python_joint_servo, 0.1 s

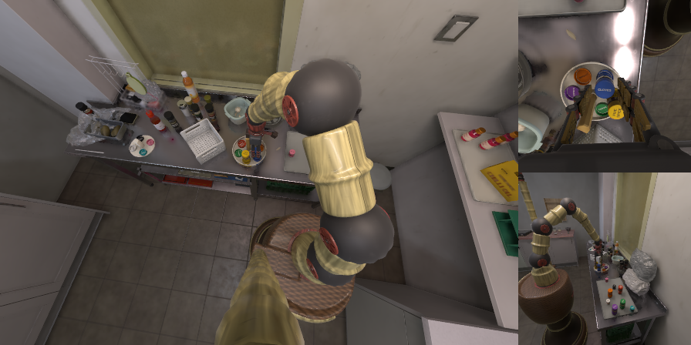R joints -39 20 29 98 0 33 -59, 449 342 115, 0 0 -100, -99 -14 0, 54. Torso joints 259. Base. Camera 31 212 923, 34 10 -93, 27 -96 0
arm.servo_j([-0.682, 0.344, 0.502, 1.709, 0.005, 0.578, -1.036])
arm.gripper.move(0.054)
torso.move(0.259)
base.move(0.000, 0.000, 0.000)

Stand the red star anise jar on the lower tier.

arm.servo_j([-0.662, 0.300, 0.481, 1.725, 0.005, 0.627, -1.056])
